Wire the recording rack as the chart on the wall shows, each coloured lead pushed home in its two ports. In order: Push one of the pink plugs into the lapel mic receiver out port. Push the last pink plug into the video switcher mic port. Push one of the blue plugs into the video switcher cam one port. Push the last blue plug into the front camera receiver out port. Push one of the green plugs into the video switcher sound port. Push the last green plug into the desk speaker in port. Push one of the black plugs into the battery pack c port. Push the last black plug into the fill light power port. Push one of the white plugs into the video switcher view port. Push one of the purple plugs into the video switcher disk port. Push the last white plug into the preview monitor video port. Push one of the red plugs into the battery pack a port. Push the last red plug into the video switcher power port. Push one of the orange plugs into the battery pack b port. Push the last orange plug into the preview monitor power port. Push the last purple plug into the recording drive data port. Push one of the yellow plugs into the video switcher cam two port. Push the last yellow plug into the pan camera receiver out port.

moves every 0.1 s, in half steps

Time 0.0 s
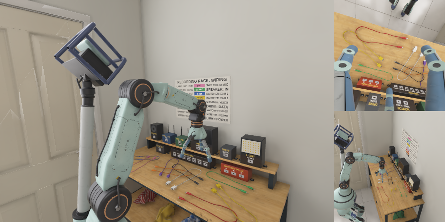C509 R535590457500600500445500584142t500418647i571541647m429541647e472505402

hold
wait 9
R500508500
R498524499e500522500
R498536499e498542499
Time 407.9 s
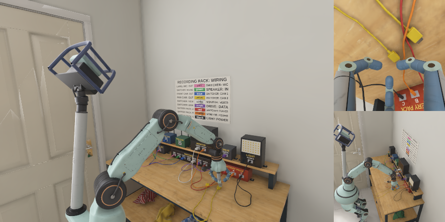C509 R572646479515599500532495595034t500475633i522512633m479512633e495540446

R500500500
hold
R498502499500498500500t500498500i502502500m498501500
R491510492498492499500
R486520485498486499500
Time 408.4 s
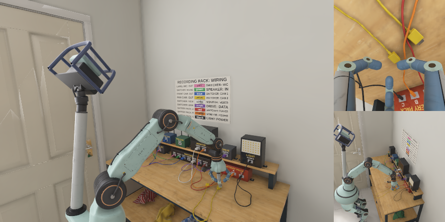C509 R571646478515599500529496596037t500473633i523513633m477513633e495540446

R486528485498488499500
R490532490498492499500
R493530496498494499500
R497526498
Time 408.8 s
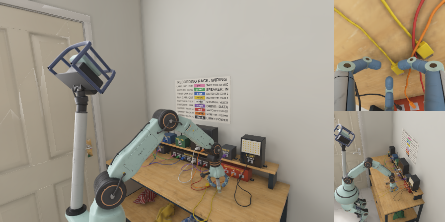C509 R569653476515599499522497598038t500473633i524514633m477513633e495540446

R500520500
R500516500
R500508500i500499500
hold
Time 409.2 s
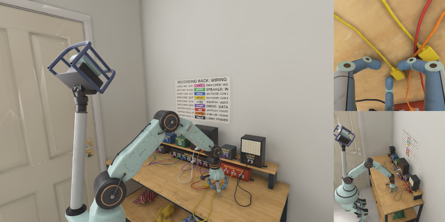C509 R569656476515599500522497598038t500473633i523514632m477513633e496542447

hold
Rt500505500i497498501m505497500
R501504498500500500500
Rt500505500i497498501
Rt500503500i497497501m505497500
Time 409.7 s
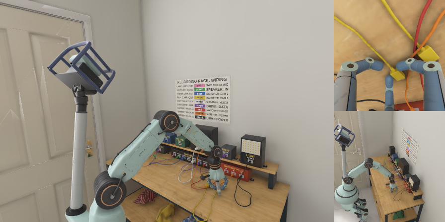C509 R569656476515599500522497598029t500478633i520512632m481511633e496542447

Rt500503500i497497501m505497500
Rt500503500i497497501m505497500
Rt500504500i501500501m500500499
Rt500504500
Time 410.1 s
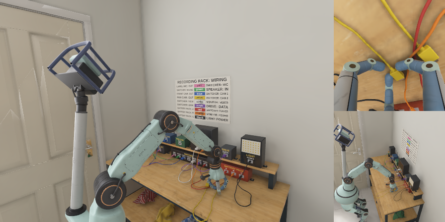C509 R569656476515599500522497598023t500482633i519511632m483509633e496542447

Rt500504500
Rt500504500m500501500
Rt500504500
Rt500504500
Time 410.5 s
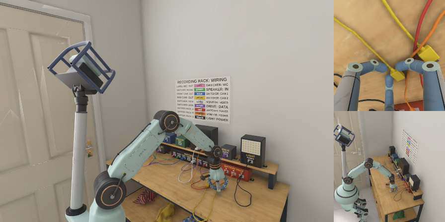C509 R569656476515599500522497598021t500487633i519512632m483510633e496542446

Rt500504500
Rt500504500
Rt500505500
Rt500505500
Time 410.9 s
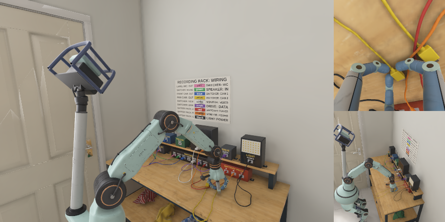C509 R569656476515599500522497598017t500492633i519512632m483510633e496542446

Rt500505500
Rt500505500
hold
Rt500502498i497498499m504498498
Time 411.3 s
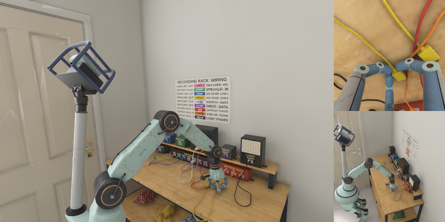C509 R569656476515599500522497598014t500498633i519512632m483510633e496542446

Rt500504496i492495497m509495496
Rt500507494i489493494m512493493
Ri490494495
Rt500505497i491495495m508496495
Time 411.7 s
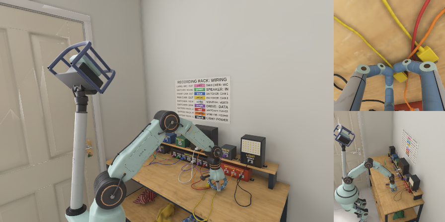C509 R569656476515599500522497598004t500501630i515509630m489506630e497542447

R500494500t500503499i495497498m504498498
R500482500t500501501i498499500m501499500
R500466500i497498499m502499499
R500450500
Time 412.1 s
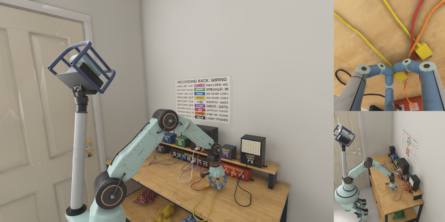C509 R569651476515599500522497598005t500501631i515509631m489506631e495540446

R500456500t500502499i496498498m503498498
R500480500t500503498i495497498m504498498
R502496501i494497497m505497497
Rt500504498m506497497
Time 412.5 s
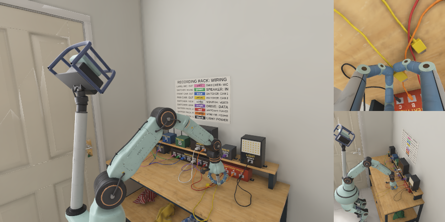C509 R569646476515599500522497598005t500501631i515508632m489506631e493537445

Rt500505497i493496496m506496496
R497492498i492496495m507496495
R491478492504502500500t500506496i491495495m508495495
R483460486508504502500t500506495i491495494m509495494
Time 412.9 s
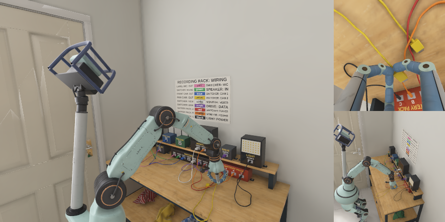C509 R567643475515599502523495597005t500502632i515509632m489506632e492536444

R475444479509504500500i490494494
R472432477511504501500t500505496i492496495m507496495
R468424475512506502500t500502499i496498498m504498498
R470420476512508502500
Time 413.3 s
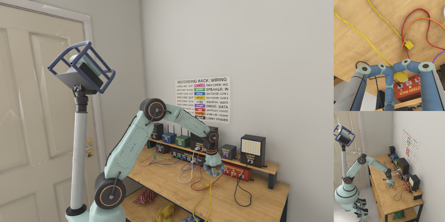C509 R561628470515598510527486595005t500501632i515508632m489507632e482526437

R470418476512506502500
R472418477512506500500t500502498
R475416479513508494500
R475414483512506491500
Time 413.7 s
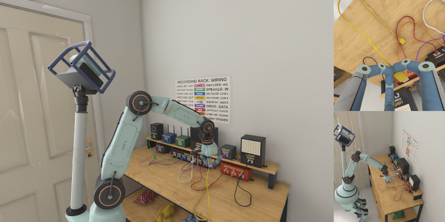C509 R555609466519596519531476592005t500501632i515508632m489507632e468517429

R475414483511506488500
R478416485511508488500
R480414486511508488500
R480414486511506488500
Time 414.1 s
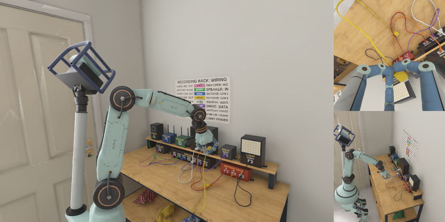C509 R550589463530592526533465588005t500501632i515508632m489507632e452511423

R480414486511506488500
R480414486511508488500
R480414486511508488500
R482414487511506488500
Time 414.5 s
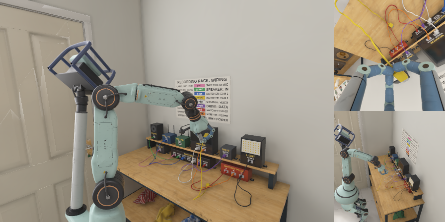C509 R546570460540586532534454582005t500501632i515508632m489507632e438509419

R483412490513506489500
R483412493512508486500
R487414495513506485500
R489412496513506482500
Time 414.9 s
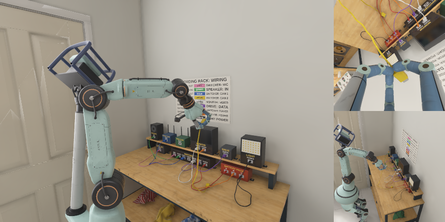C509 R543550458550577538532442575005t500501632i515508632m489507632e427509418

R489410499513506482500
R488412500513504482500
R491410504513504482500
R491412504513504482500
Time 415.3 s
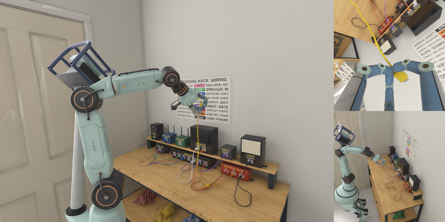C509 R541530459562566543526432568005t500501632i515508632m489506632e420510417

R492412502515506481500
R492410502514506480500
R490412506512504484500
R492414507511502485500
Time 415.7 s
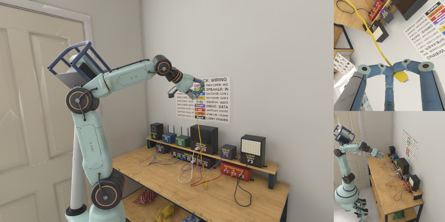C509 R539510460571553546518423560005t500501632i515508632m489506632e415511417

R493422505510500487500
R494434503506500490500
R495446504505500491500
R497460505504500493500
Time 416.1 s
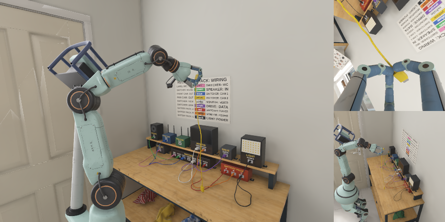C509 R538496461575546548513419557005t500501632i515508632m489506632e416511418

R498470503503500495500
R497480501
hold
R500498500501500498500
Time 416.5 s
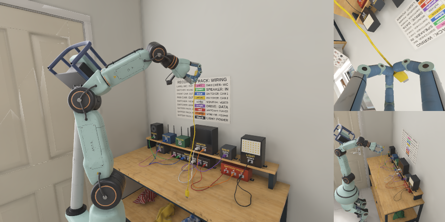C509 R537493461576544548512418556005t500501632i515508632m489506632e417511418

hold
hold
hold
hold
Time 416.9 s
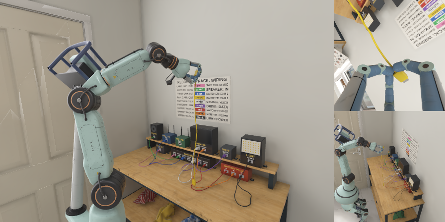C509 R537493461576543549511418556005t500501632i515508632m489506632e417511418

hold
hold
hold
hold
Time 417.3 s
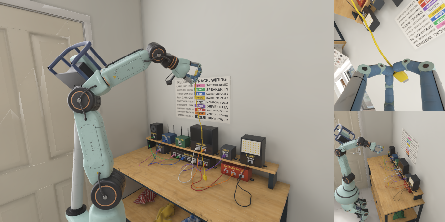C509 R537493461576543549511418556005t500501632i515508632m489506632e417511418

hold
hold
hold
hold
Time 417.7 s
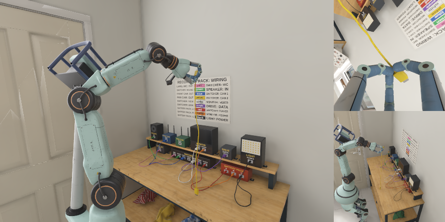C509 R537493461576543549511418556005t500501632i515508632m489506632e417511418

hold
hold
hold
hold
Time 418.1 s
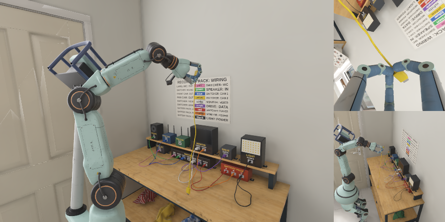C509 R537493461576543549511418556005t500501632i515508632m489506632e417511418

hold
hold
hold
hold
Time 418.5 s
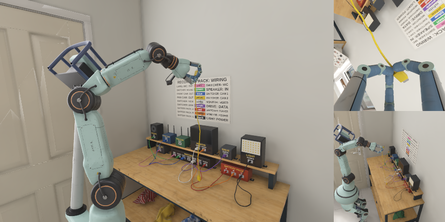C509 R537493461576543549511418556005t500501632i515508632m489506632e417511418

hold
hold
hold
hold
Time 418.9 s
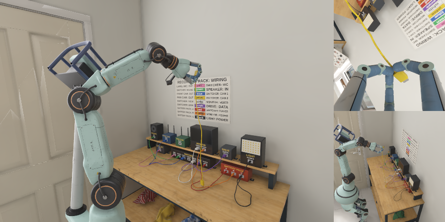C509 R537493461576543549511418556005t500501632i515508632m489506632e417511418

hold
hold
hold
hold
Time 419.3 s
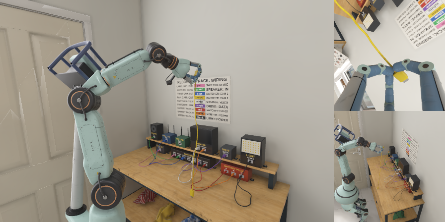C509 R537493461576543549511418556005t500501632i515508632m489506632e417511418

hold
hold
hold
hold
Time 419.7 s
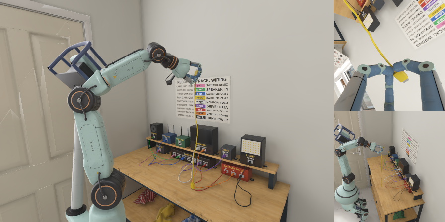C509 R537493461576543549511418556005t500501632i515508632m489506632e417511418

hold
hold
hold
hold
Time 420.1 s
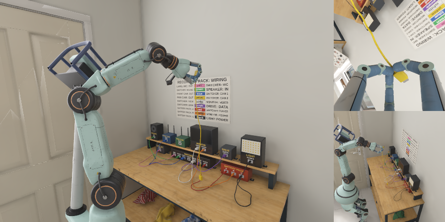C509 R537493461576543549511418556005t500501632i515508632m489506632e417511418

hold
hold
hold
hold
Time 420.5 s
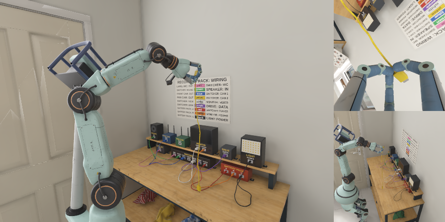C509 R537493461576543549511418556005t500501632i515508632m489506632e417511418

hold
hold
hold
hold
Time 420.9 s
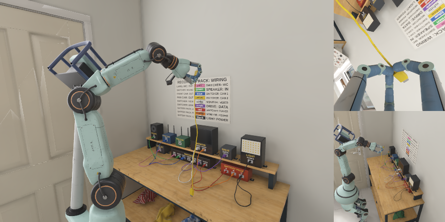C509 R537493461576543549511418556005t500501632i515508632m489506632e417511418

hold
hold
hold
hold
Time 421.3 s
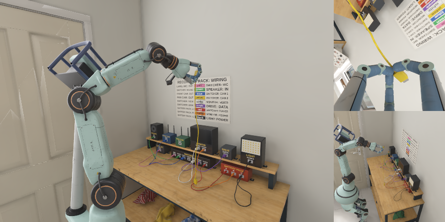C509 R537493461576543549511418556005t500501632i515508632m489506632e417511418

hold
hold
hold
hold
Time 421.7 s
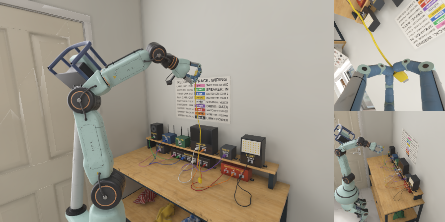C509 R537493461576543549511418556005t500501632i515508632m489506632e417511418

hold
hold
hold
hold
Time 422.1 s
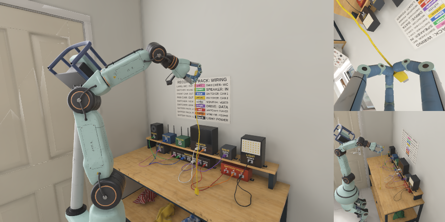C509 R537493461576543549511418556005t500501632i515508632m489506632e417511418

hold
hold
hold
hold
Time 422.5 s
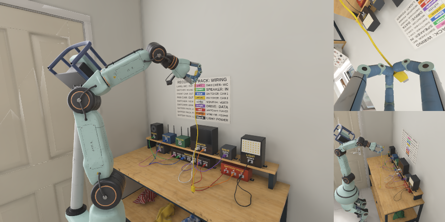C509 R537493461576543549511418556005t500501632i515508632m489506632e417511418

hold
hold
hold
hold
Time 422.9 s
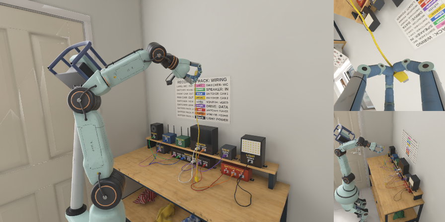C509 R537493461576543549511418556005t500501632i515508632m489506632e417511418

hold
hold
hold
hold
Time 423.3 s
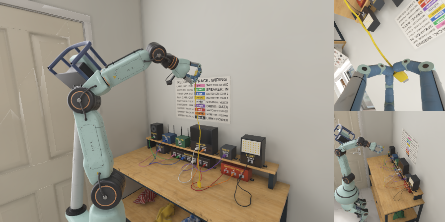C509 R537493461576543549511418556005t500501632i515508632m489506632e417511418

hold
hold
hold
hold
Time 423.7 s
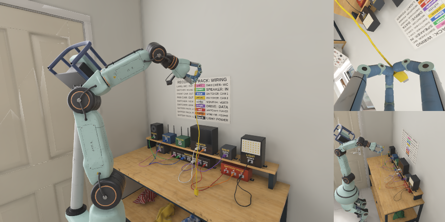C509 R537493461576543549511418556005t500501632i515508632m489506632e417511418

hold
hold
R507516499498500503500
R513536501496500507500
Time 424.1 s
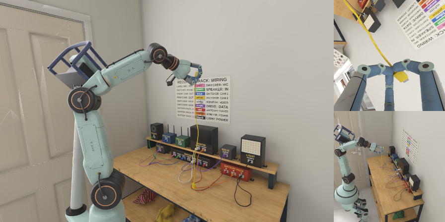C509 R538495461575545548513419557005t500501632i515508632m489506632e417511418

R517552503494500510500
R510562506494498510500
R485564519494494510500
R455556534495490509500
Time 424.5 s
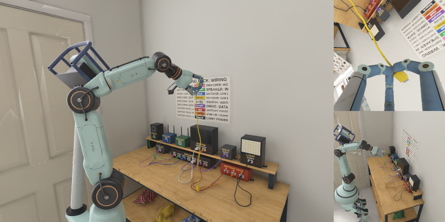C509 R537509464570553548517422561005t500501632i515508632m489506632e417511416

R432536542497486505500
R420518547498482503500
R418510550498482503500
R422508552498482503500
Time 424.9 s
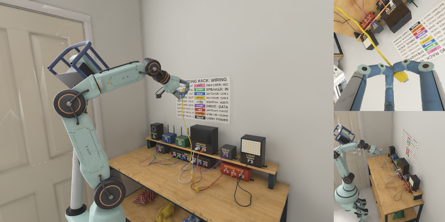C509 R520513475563555555511424564005t500501632i515508632m489506632e410512405

R424506556498482503500
R422504559498482503500
R426504561499484502500
R427502564499484502500
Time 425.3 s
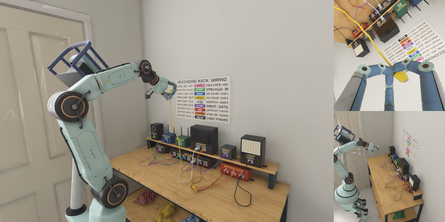C509 R503514488555556562504425566005t500501632i515508632m489506632e416513389

R427500564499482502500
R427500564500482500500
R425502563500484500500
R427506564501484503500
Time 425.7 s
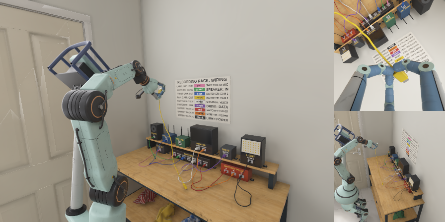C509 R487514502547557567496425566005t500501632i515508632m489506632e435513383

R435516566498484503500
R441530568496486502500
R459550564493492505500
R475568560488498509500t500503498i495497497m505497497
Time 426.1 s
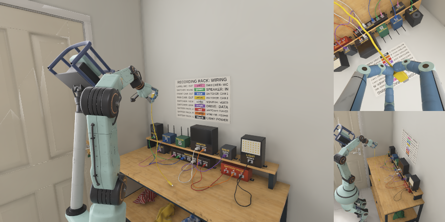C509 R476523517541561568494428569005t500501632i515508632m489506632e444511390

R489576556485500510500t500504497i494497496m506497496
R495580553485500510500i493496496m506496496
R496582551486502508500t500505496i492496495m507496495
R497582549486502508500t500503498i495497497m505497497
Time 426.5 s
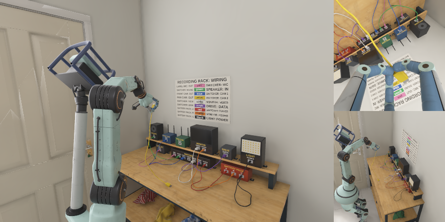C509 R475541528537571560500436577004t500501632i515508632m489506632e445509404

R501582547485502510500t500502498i496498497m504498497
R507582545485502510500
R515584538488504509500m504498498
R523588532488506509500i496498498
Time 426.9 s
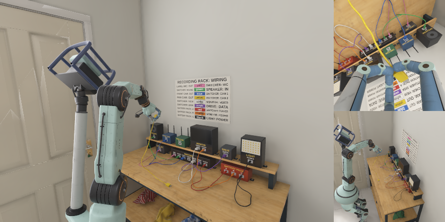C509 R477560537533580550506445583004t500501632i515508632m489506632e445510418

R531588522488508509500
R536586518488508509500
R538586517488508509500
R538584517488508509500
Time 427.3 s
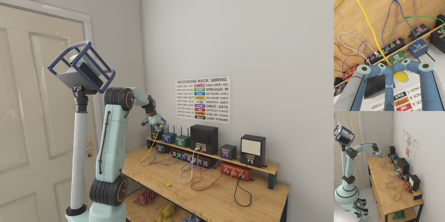C509 R485580541529587541515454587004t500501632i515508632m489506632e448512430

R539586516488508509500
R539586516488508509500
R540586518488508509500
R540586518488508509500
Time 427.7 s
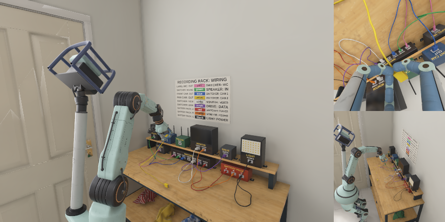C509 R494599545524592530524464590004t500501632i515508632m489506632e452517444

R542586515489508507500
R543584513492508507500
R543584513492508509500
R545582510494508510500
